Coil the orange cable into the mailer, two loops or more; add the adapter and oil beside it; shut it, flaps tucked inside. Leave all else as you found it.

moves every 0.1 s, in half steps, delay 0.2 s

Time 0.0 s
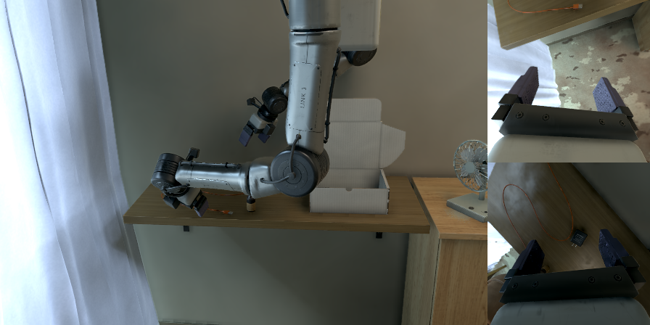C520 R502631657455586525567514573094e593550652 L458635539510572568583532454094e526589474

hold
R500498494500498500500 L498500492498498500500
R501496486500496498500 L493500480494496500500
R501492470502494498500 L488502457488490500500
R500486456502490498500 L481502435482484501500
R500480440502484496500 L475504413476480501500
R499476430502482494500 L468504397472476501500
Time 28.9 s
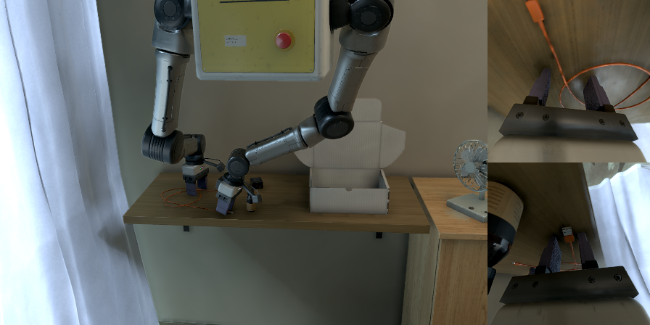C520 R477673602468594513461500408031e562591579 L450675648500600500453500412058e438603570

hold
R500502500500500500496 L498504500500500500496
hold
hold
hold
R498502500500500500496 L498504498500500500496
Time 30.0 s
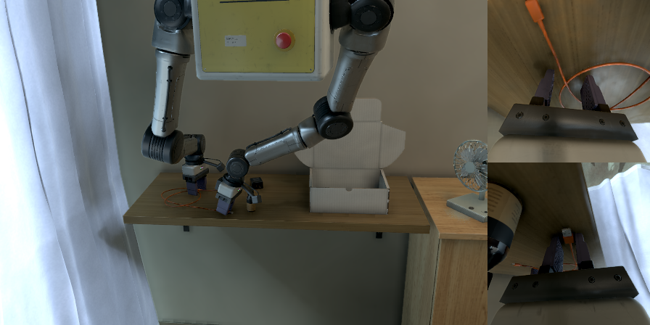C520 R477673602469594513461500408023e561591579 L450675648500600500453500412047e438603571

R500502500500500502496 L500504500500500500496
hold
R498502500500500500496 L500504500500500500496
hold
R498502498500500500496 L500504498500500500496
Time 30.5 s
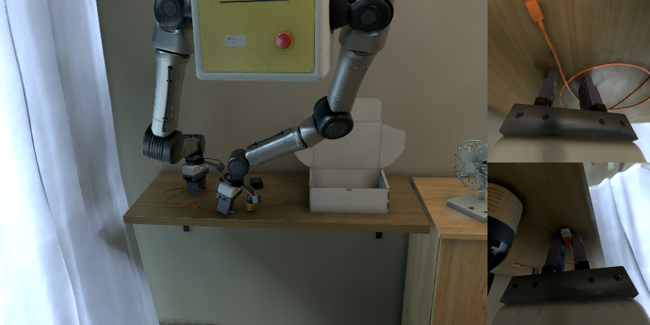C520 R477673603468594513461500408015e561591579 L450675648500600500453500412037e438603571

hold
L500504498500500500496
hold
L498504498500500500496
hold
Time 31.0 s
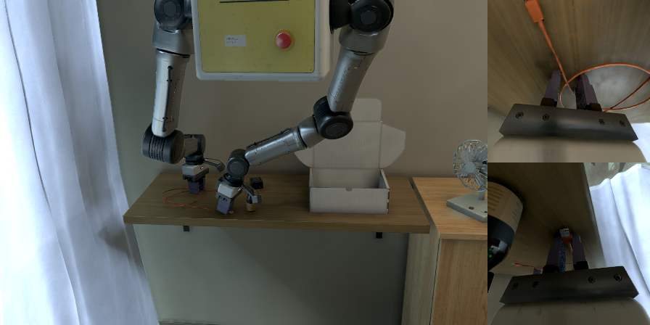C520 R477673603469594513461500408014e561591579 L450675648500600500453500412029e438603571

L500504498500500500496
hold
L500504498500500500496
hold
L500504498500500500496
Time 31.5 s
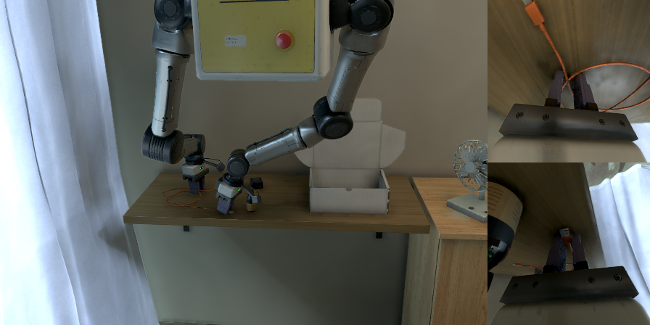C520 R477673603469594513461500408014e561591579 L450675648500600500453500412018e438603571

hold
L500504498500500500496
hold
L500504498500500500497
hold
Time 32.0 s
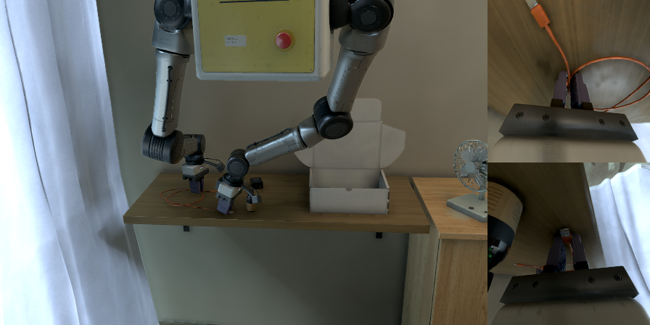C520 R477673603469594513461500408014e561591579 L450675648500600500453500412011e438603571

L500504498500500500497
hold
hold
hold
hold
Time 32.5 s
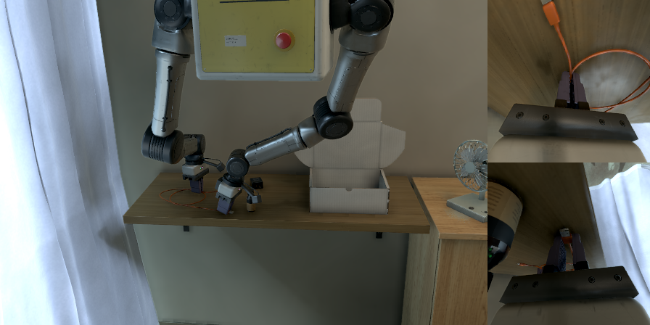C520 R477673603469594513461500408014e561591579 L450675648500600500453500412004e438603571

L500504498500500500506
hold
hold
hold
hold
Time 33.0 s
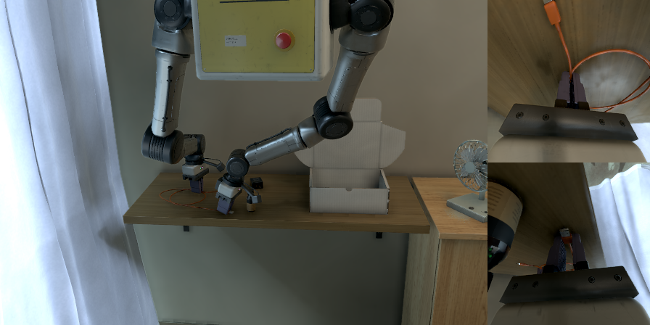C520 R477673603469594513461500408014e561591579 L450675648500600500453500412004e438603571

hold
hold
L500498498
L500488498
L500472500502506500500
L500458500500514500500
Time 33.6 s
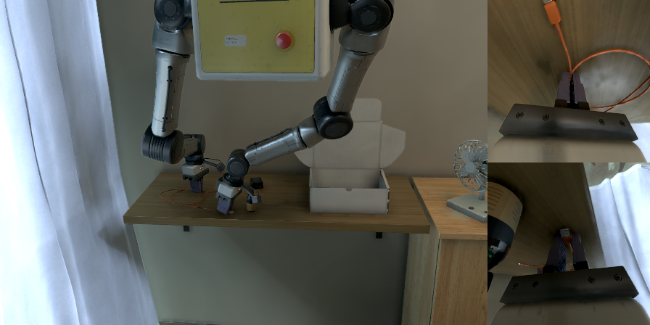C520 R477673603469594513461500408014e561591579 L450674647500600500453500412004e438603570

L500450498500526500500
L503450496500540498500
L503460492501558496500
L503472490501570496500
L504482486503580496500
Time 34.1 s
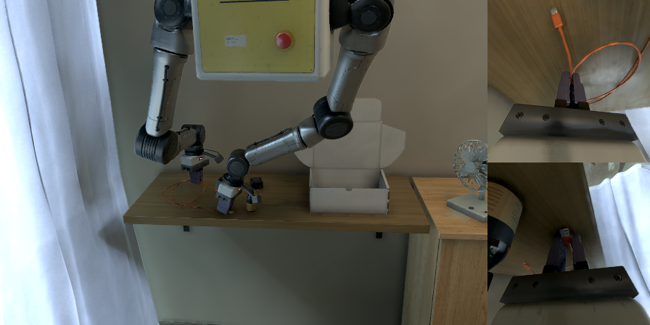C520 R477673603469594513461500408014e561591579 L451664647500600501438501422004e433602568

L506488485503584494500
L506492483501584494500
L505492480501584494500
L505494477499584494500
L508498473499586494500
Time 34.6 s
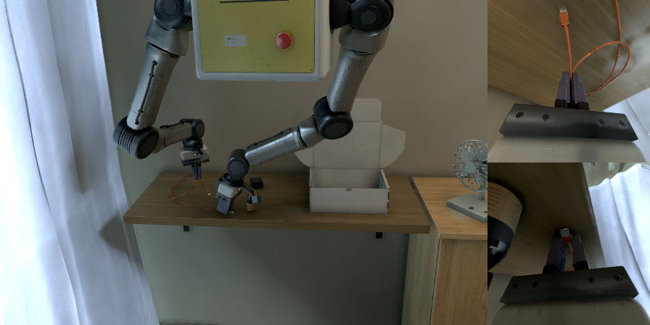C520 R477673603469594513461500408014e561591579 L452659644505600501402505479004e419597570

L508500471497584493500
L508500469497586493500
L508500469497584493500
L509502467497584495500
L509506463495584495500
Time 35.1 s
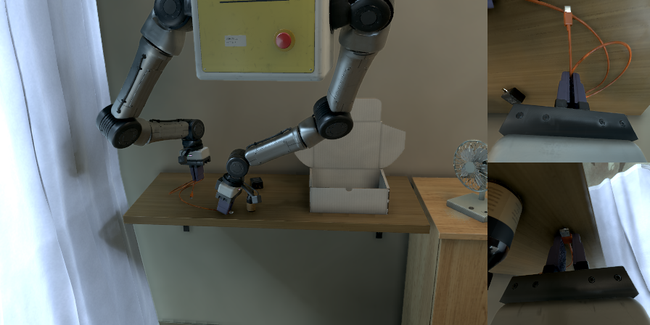C520 R477673603469594513461500408014e561591579 L454659637508600494415510552004e407589574

L510508459494586497500
L511510453494586497500
L513514449494584497500
L513522447494582499500
L513528447494580501500
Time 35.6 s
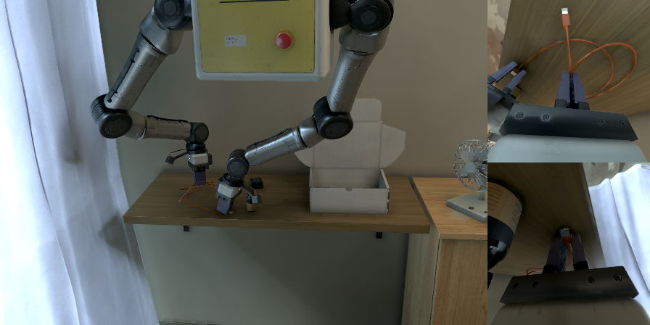C520 R477673603469594513461500408014e561591579 L456660627504599485474515595004e401583581

L513538451496574499500
L512544455496564499500
L509544465498548500500
L508536475500532500500
L504526486500516500500
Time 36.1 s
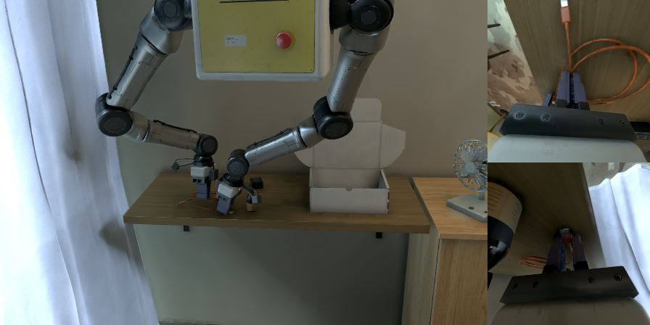C520 R477673603469594513461500408014e561591579 L459668614493598482539519590004e402584584

L503516494500506500500
hold
L500504500
hold
hold
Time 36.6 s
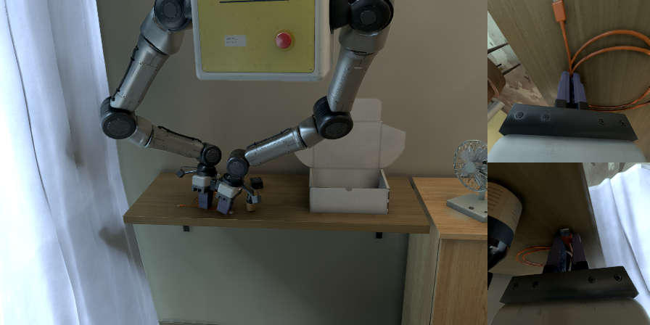C520 R477673603469594513461500408014e561591579 L461674611490598483553520583004e405586584

L500504500502500500540
L500504500502500500540
L500504500500500500540
L500504500500500500540
L500504500500500500540
L500504502502498500540
L505506509502498498540
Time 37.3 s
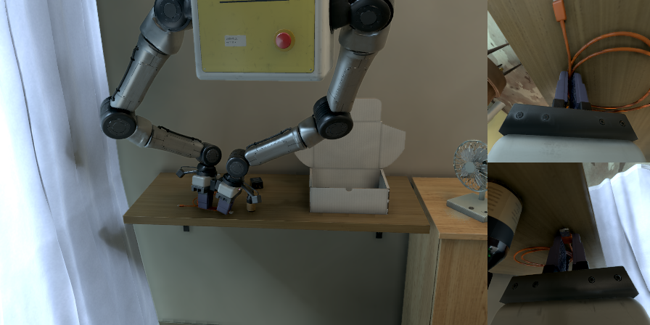C520 R477673602469594513461500408014e561591579 L460674611489598483553520582013e405586584

L508508515502500498534
hold
hold
hold
hold
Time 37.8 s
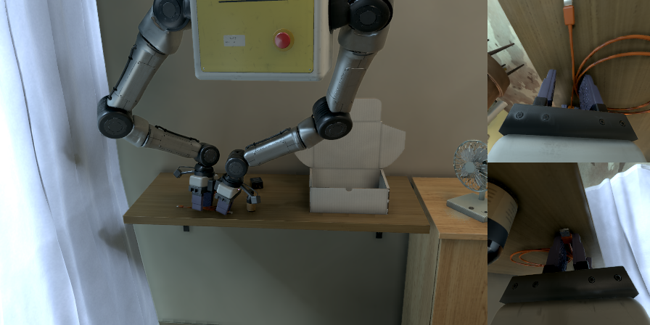C520 R476673602469594513461500408014e561590579 L458673608488598481553522582043e404585583

hold
hold
hold
hold
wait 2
L520514531
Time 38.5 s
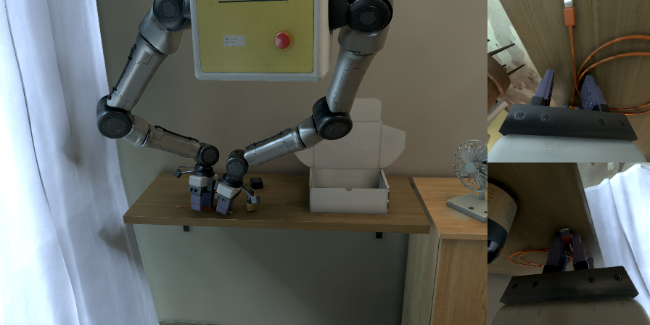C520 R476673602469594513461500408014e561591579 L458673607488598481553522582048e403585583

hold
hold
hold
hold
hold
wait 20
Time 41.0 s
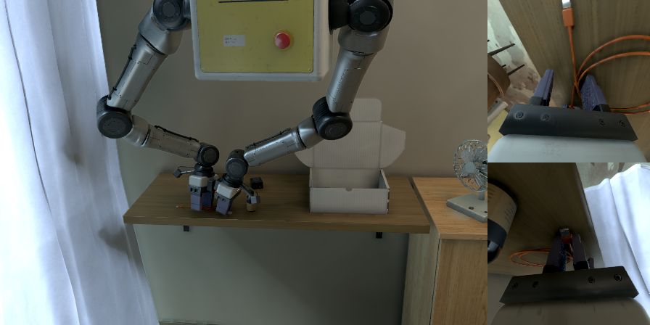C520 R476673602469594513461500408014e561591579 L458673607488598482553522582049e403585583

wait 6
L518514529
L517512525
L515512522
L512510518505498497500
L509510511507498495500
L505510507511498491500
L504510503516498490500
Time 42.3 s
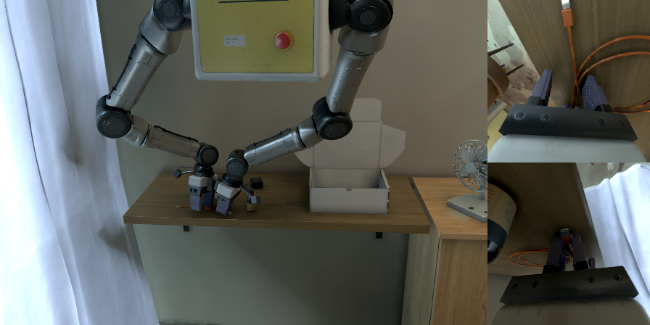C520 R476673602469594513461500408014e561591579 L458673607489598483553521582053e403585583

L500512500518500488500
L500510498518500488500
L498510498516500490500
L500506498509498493500
hold
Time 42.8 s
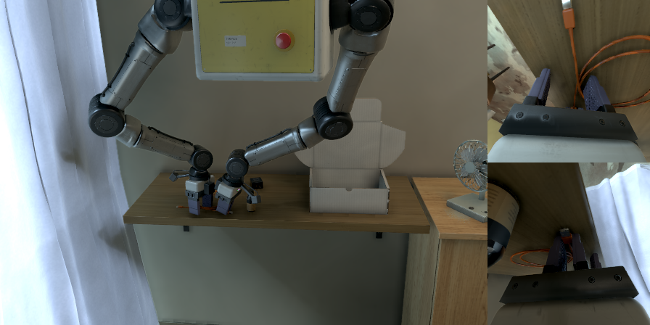C520 R476673602468594513461499408014e561591579 L458674607498600497554504584058e399582578

hold
L500502498500500500500
L498502498500500500496
hold
L500502500
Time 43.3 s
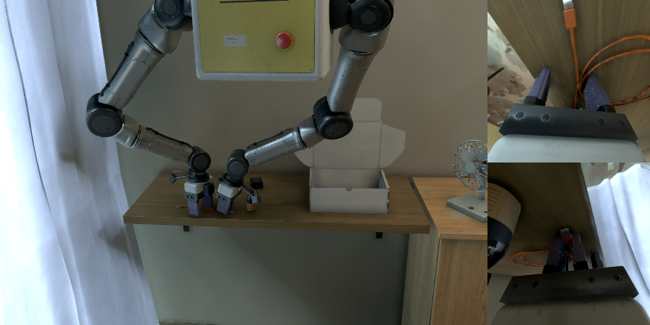C520 R477673602469594513461500408014e561591579 L458675606500600500554500584059e398582576

hold
L500502500500500500496
hold
L500502500500500500496
hold
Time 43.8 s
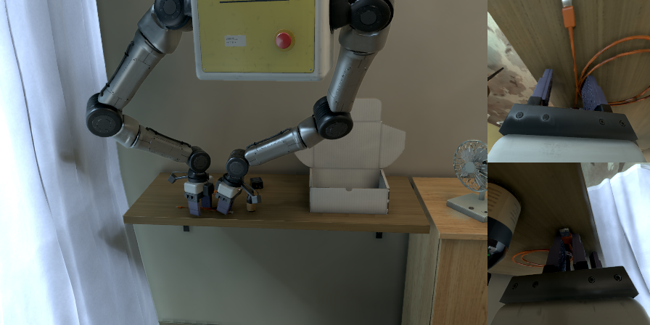C520 R477673602469594513461500408014e561591579 L458675606500600500554500584051e398582576

L500502500498500500496
hold
L500502500500500500496
hold
L500502498500500500496
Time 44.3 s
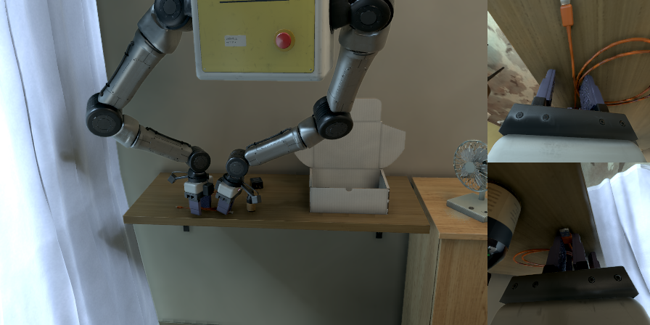C520 R477673602469594513461500408014e561591579 L458675606500600499554500584041e398582577

hold
L500502500500500500496
hold
L500502500500500500496
hold
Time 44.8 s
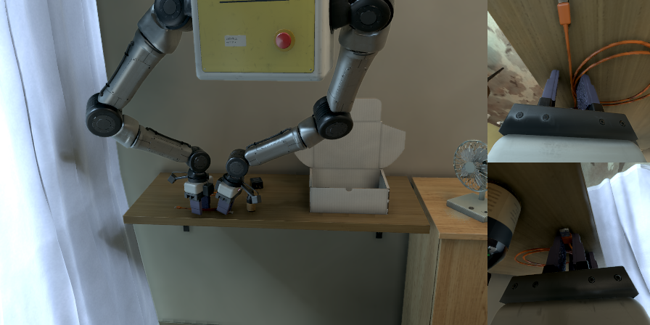C520 R477673602469594513461500408014e561591579 L457675606500600500554500584033e398582576

L500502500498500500496
hold
L500502500500500500496
hold
L500502500500500500496
